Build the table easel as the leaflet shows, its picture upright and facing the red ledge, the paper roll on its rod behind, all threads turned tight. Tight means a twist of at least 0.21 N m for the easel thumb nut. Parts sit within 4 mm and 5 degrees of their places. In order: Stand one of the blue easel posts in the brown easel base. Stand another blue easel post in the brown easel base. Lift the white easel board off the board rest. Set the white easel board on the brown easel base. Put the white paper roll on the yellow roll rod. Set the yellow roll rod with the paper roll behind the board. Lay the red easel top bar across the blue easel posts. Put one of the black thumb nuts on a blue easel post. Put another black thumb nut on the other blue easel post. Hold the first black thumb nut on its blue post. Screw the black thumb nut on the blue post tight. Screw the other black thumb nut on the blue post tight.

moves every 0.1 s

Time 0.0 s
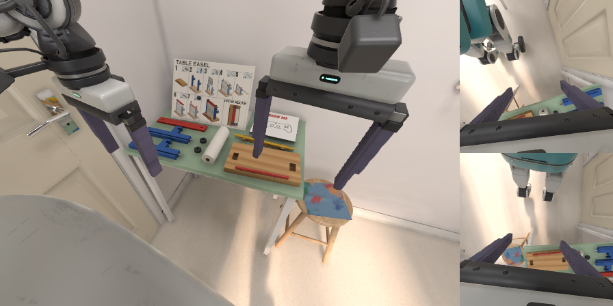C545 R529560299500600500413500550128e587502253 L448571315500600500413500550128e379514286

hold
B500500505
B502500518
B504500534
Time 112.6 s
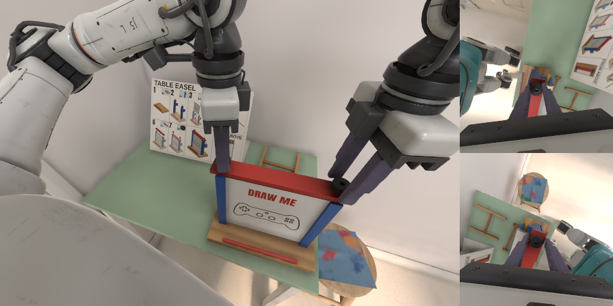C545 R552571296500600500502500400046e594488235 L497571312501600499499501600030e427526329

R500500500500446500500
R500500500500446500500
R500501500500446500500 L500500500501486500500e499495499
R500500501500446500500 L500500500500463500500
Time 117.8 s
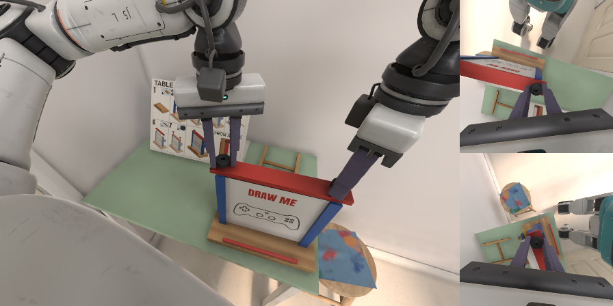C545 R552571296500600499427500431043e587482234 L497571312500600500400500499030e425519327

L499500500500555501500
L499500500500555501500
R500500500500485499500 L500500500500555501500
R500500501500464500500 L500500500500555501500e504504502
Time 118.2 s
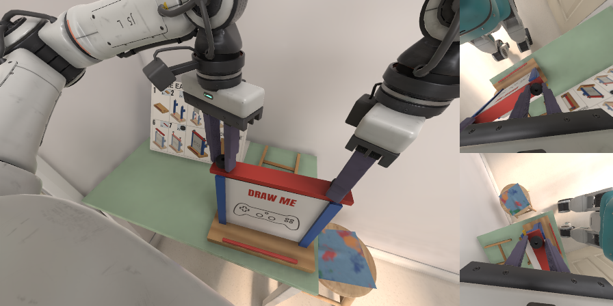C545 R552571296501600500431500428046e588482233 L497571312500600499432501573030e426523328

R500500501500450500500 L500500500501555500500
R501500500500447500500 L500500500501554500500
R500500499500461500500 L500500501501540501500
R500500500500482500500 L500500501501518501500
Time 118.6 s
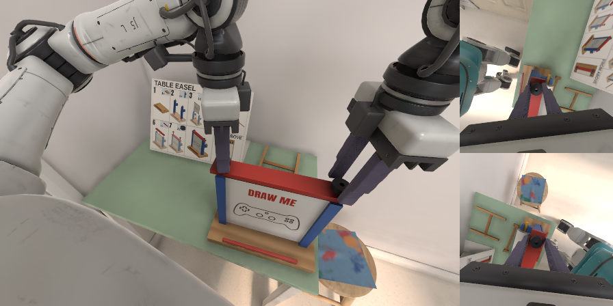C545 R552571296500600500493500400046e594488235 L497571312500600499499501600030e427526329

hold
hold
R500500500500497500500 L500500501501500500516
R500500500500478500500 L500499501
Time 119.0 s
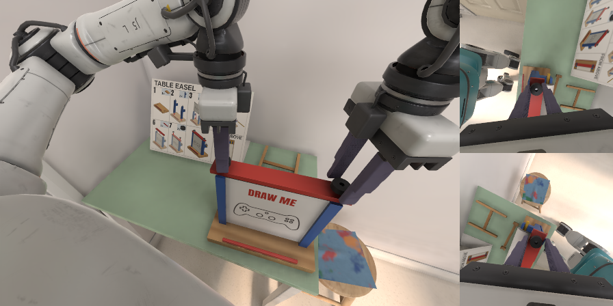C545 R552571296500600500500500400046e594489236 L497571312500600499503501600030e428526329

R500500500499458500500e507510504
R500501500499448500500
R500500500500446500500 L500499500501496500500
R500500500500446500500 L500500499501477500500
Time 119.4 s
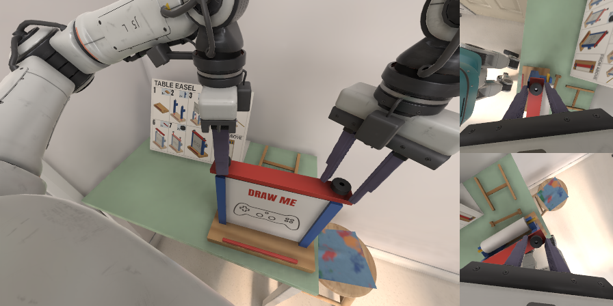C545 R552571296501600500566499425046e598494238 L497570312500600500501500600046e428526329

R500500500500447500500 L500501499500457500500e497493498
R500500500500447500500 L500500500500447500500
R500500500500446500500e506511503 L500500500500445500500
R500501500499446500500 L500500500500445500500
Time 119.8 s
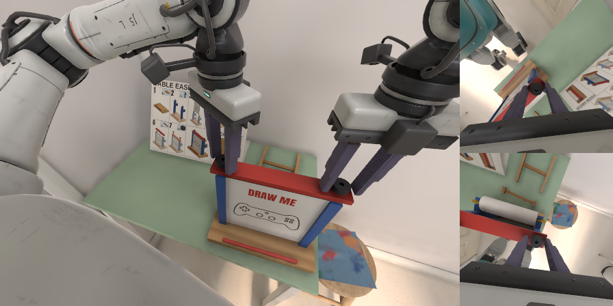C545 R552571296501600500600499496046e601500239 L497571312500600500434500575046e427523328

R500500500499446500500 L500500500500445500500e496490497
R500500500500446501500 L500500500500445500500
R500500500500447501500 L500500500500445500500
R500500500500447500500 L500500500500445500500
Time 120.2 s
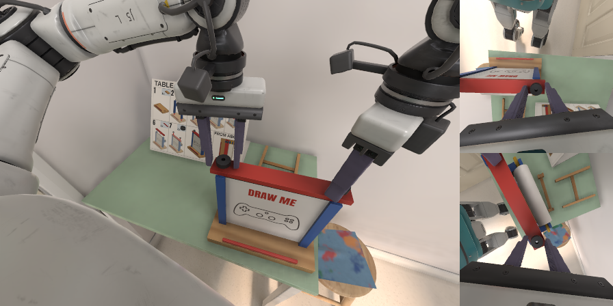C545 R552571296500600500571500570046e603506241 L497571312499600500400499501046e425519327

R500500500500446500500e502509503 L500500500500446500500e496490496
R500500500500446500500 L500500500501446500500
R500500500500446500500 L500499500501445500500
R500501500499446500500 L500500500500445499500
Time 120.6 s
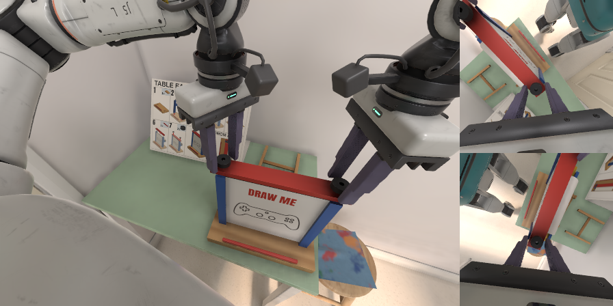C545 R552571296500600500497500600046e605511243 L497571312499600500432500427046e425515326

R500500500499447500500 L500500500500445499500e496491496
R500500500500447500500 L500500500500445500500
R500500500500446500460e501507502 L500500500500445500500
R500500500500446500460 L500500500500445500500
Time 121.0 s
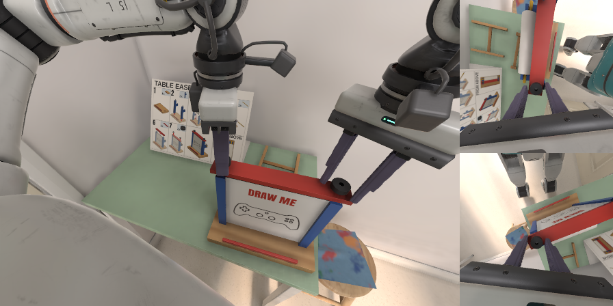C545 R552571296500600500425500566046e605515244 L497571312500600500509500400046e423512324

R499500500500450500460 L500500500500445500500e498489495
R500500500500469500462 L500500500501446500500
R501501500500489499500 L500499500501446500500
L500500500500445500500
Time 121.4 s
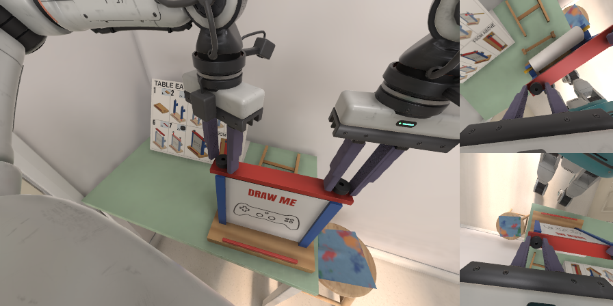C545 R552571296500600500403500524031e605518245 L497571312500600500579500439046e423508322

R500501500500504499500 L500500500500445500500e499490495
R501501500500523500500 L500500500500445500500
R501501500500543500500 L500500500500445500460
R500501500500553500500 L500500500500445500460e499489494
